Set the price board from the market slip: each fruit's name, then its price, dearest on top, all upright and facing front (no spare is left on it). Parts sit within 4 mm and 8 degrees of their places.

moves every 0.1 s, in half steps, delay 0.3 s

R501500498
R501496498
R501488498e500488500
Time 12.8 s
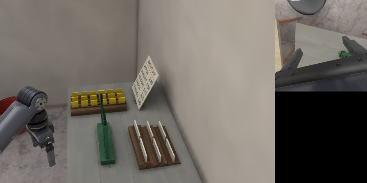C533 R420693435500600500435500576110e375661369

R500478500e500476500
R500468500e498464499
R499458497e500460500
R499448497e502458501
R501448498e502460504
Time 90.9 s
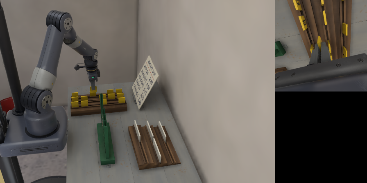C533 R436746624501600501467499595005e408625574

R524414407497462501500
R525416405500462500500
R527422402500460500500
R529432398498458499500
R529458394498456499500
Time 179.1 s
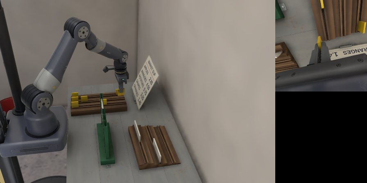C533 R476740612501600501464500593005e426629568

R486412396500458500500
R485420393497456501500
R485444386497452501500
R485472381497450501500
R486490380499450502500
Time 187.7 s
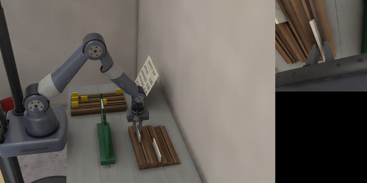C533 R501768555500600501402500479006e452642545

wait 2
R498488499
R498474499
R496446500500502500500
R494418499500508500500
R484402500500528500500
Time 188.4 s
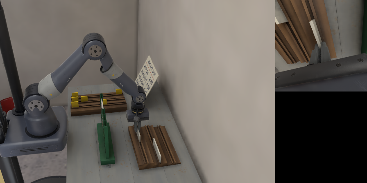C533 R501767555500600500402500479005e451640545

R473396502500552500500
R462396505500572500500
R455396505500588500500
R451396503502594501500
R451400503501596503500
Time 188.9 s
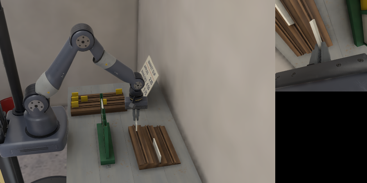C533 R497743556501600500400501508005e434626542

R453410504501596503500
R452424506500596500500
R452452506500598500500
R453478504500596500500
R453494504502596501500
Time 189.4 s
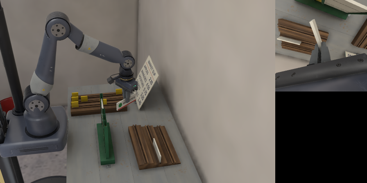C533 R484717557501600500442500582005e412615539

R453498504502596501500
R453500504500596500500
R453500504500596500500
R453500504502596501500
R453498504502596501500
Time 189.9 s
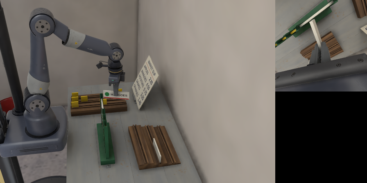C533 R470713559501600500537500593005e400612536

R456498504500590500500
R460500504500582500500
R470500503500560500500
R486498501500532500500
R494500499502514501500
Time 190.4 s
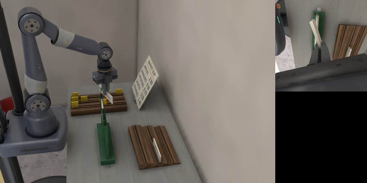C533 R459713560501600500592499539005e391611534

hold
hold
hold
hold
hold
